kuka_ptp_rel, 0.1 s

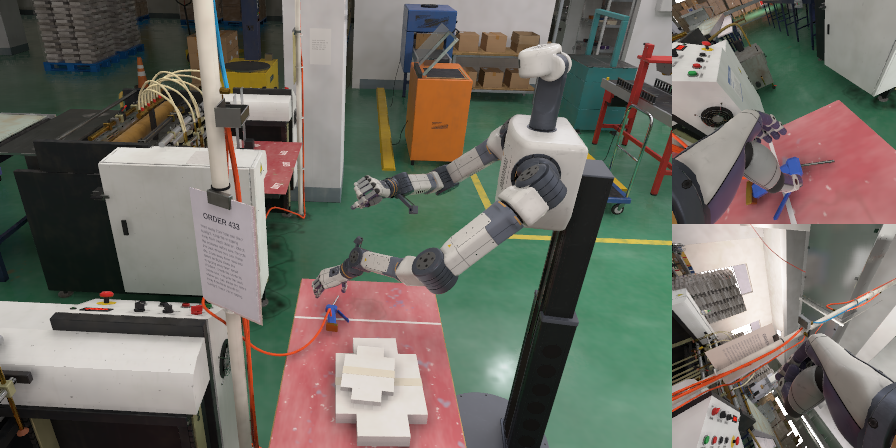R joints 41 22 -59 106 -2 -12 18, 562 120 1272, 74 55 -39, -5 62 78, 0, tips 21 44 80, 18 47 124, 6 44 74, -10 40 66, -22 39 60. L joints 46 20 -77 65 22 -36 79, 639 52 909, 4 -34 -94, -99 -10 0, 68, tips 15 -5 125, 21 -88 126, 4 -89 125, -12 -89 121, -28 -91 109. Torso joints 927. Base. Camera 368 1502 1957, 16 -87 -47, -98 -19 2

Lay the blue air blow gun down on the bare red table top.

L: PTP_REL {A1 0.52, A2 0.84, A3 0.41, A4 2.10, A5 0.60, A6 -1.60, A7 -0.24}
L: GRIP(74.0)
L: SET_thumb({thumb_x 0.0, thumb_y 1.9, thumb_z 0.0})
L: SET_index({index_x 0.0, index_y -1.4, index_z 0.0})
L: SET_middle({middle_x 0.0, middle_y -1.5, middle_z 0.0})
L: SET_ring({ring_x 0.0, ring_y -1.7, ring_z 0.0})
L: SET_little({little_x 0.2, little_y -1.1, little_z -0.5})
